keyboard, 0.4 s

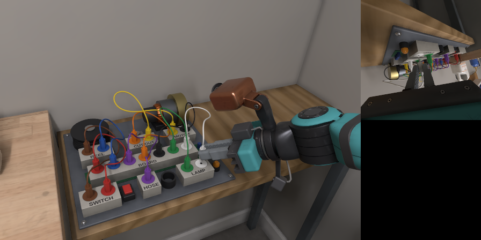R 75 397 455, -79 51 35, -41 0 -91, 13. Camera 461, 3 57 82, 100 -5 0

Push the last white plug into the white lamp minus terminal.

> f4 x13
